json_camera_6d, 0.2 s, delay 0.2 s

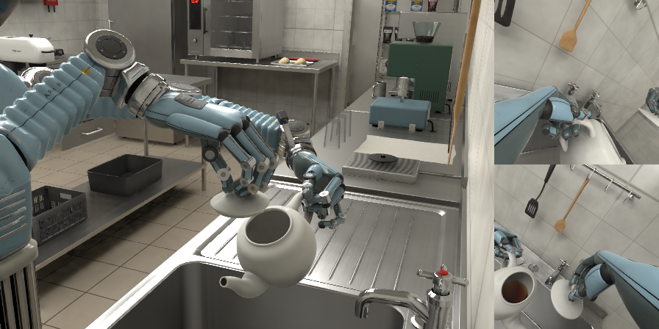R -11 25 736, 11 92 36, 97 -2 -24, 12, tips 16 74 126, 25 102 128, 7 102 127, -11 96 122, -28 98 106. L 109 79 935, -62 54 -57, -77 -29 57, 0, tips 47 -91 119, 18 -62 104, 5 -59 94, -9 -61 61, -27 -109 107. Camera 1456, 2 -95 -30
{"right": {"position": [-0.011, 0.025, 0.736], "rotation": [0.215, -0.381, 0.899, 0.970, -0.022, -0.242], "gripper": 0.012, "thumb": [0.016, 0.074, 0.126], "index": [0.025, 0.102, 0.128], "middle": [0.007, 0.102, 0.127], "ring": [-0.011, 0.096, 0.122], "little": [-0.028, 0.098, 0.106]}, "left": {"position": [0.109, 0.079, 0.935], "rotation": [-0.144, -0.789, -0.597, -0.769, -0.290, 0.569], "gripper": 0.000, "thumb": [0.047, -0.091, 0.119], "index": [0.018, -0.062, 0.104], "middle": [0.005, -0.059, 0.094], "ring": [-0.009, -0.061, 0.061], "little": [-0.027, -0.109, 0.107]}}

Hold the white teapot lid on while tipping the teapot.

{"right": {"position": [-0.026, 0.034, 0.704], "rotation": [0.216, -0.379, 0.900, 0.971, -0.017, -0.240], "gripper": 0.000, "thumb": [0.016, 0.081, 0.124], "index": [0.024, 0.097, 0.127], "middle": [0.007, 0.098, 0.126], "ring": [-0.011, 0.096, 0.123], "little": [-0.028, 0.099, 0.106]}, "left": {"position": [0.105, 0.084, 0.922], "rotation": [-0.278, -0.715, -0.642, -0.703, -0.304, 0.643], "gripper": 0.000, "thumb": [0.044, -0.090, 0.120], "index": [0.017, -0.058, 0.096], "middle": [0.005, -0.058, 0.089], "ring": [-0.010, -0.056, 0.062], "little": [-0.027, -0.109, 0.107]}}
